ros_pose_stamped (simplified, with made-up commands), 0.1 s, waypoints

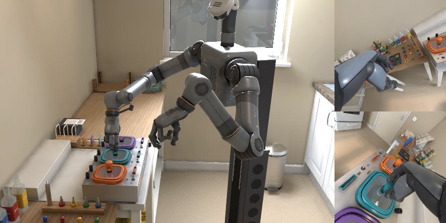R 571 -34 1012, -1 -1 -100, 27 96 -1, 24, tips 16 26 124, 25 66 125, 6 68 125, -13 41 60. L 455 436 1240, 0 -1 -100, -100 -1 0, 36, tips 17 -20 124, 26 -73 124, 6 -73 124, -13 -40 67. Base. Camera 734 1464 1767, -25 -90 -36, -96 26 1
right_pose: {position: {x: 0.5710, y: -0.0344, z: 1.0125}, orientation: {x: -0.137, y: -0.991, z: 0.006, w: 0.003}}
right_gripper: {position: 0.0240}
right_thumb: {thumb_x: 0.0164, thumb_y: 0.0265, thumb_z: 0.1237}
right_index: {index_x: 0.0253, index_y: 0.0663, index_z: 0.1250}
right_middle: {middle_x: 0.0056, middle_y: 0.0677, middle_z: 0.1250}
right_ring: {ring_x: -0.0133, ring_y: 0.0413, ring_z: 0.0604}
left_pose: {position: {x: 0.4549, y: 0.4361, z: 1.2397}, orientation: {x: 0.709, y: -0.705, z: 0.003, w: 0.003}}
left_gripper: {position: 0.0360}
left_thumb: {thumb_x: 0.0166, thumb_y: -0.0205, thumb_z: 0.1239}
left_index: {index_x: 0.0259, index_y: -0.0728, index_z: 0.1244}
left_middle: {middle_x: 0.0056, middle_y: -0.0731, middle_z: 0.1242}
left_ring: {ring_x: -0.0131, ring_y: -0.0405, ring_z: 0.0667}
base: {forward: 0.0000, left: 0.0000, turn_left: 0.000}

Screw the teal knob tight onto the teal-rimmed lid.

right_pose: {position: {x: 0.5702, y: -0.0335, z: 1.0125}, orientation: {x: -0.442, y: -0.897, z: -0.001, w: 0.000}}
right_gripper: {position: 0.0104}
right_thumb: {thumb_x: 0.0168, thumb_y: 0.0322, thumb_z: 0.1229}
right_index: {index_x: 0.0253, index_y: 0.0636, index_z: 0.1248}
right_middle: {middle_x: 0.0056, middle_y: 0.0635, middle_z: 0.1239}
right_ring: {ring_x: -0.0132, ring_y: 0.0415, ring_z: 0.0602}
left_pose: {position: {x: 0.4550, y: 0.4365, z: 1.2394}, orientation: {x: 0.709, y: -0.705, z: 0.003, w: 0.002}}
left_gripper: {position: 0.0365}
left_thumb: {thumb_x: 0.0165, thumb_y: -0.0205, thumb_z: 0.1239}
left_index: {index_x: 0.0259, index_y: -0.0731, index_z: 0.1244}
left_middle: {middle_x: 0.0056, middle_y: -0.0738, middle_z: 0.1243}
left_ring: {ring_x: -0.0132, ring_y: -0.0404, ring_z: 0.0668}
base: {forward: 0.0000, left: 0.0000, turn_left: -0.001}
